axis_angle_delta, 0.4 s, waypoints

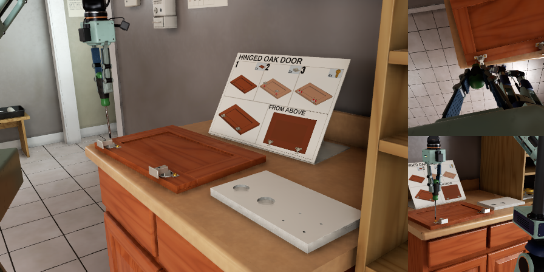R 272 506 202, 1 -2 -100, 49 -87 2, 31. Base. Camera 319 -657 378, 20 93 -29, 98 -22 -3

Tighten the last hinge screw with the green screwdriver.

position: -0.1 0.0 -1.1; rotation: -0.01 -0.01 -1.00 17.9; gripper: 2.2
base: 0.0 0.0 0.0
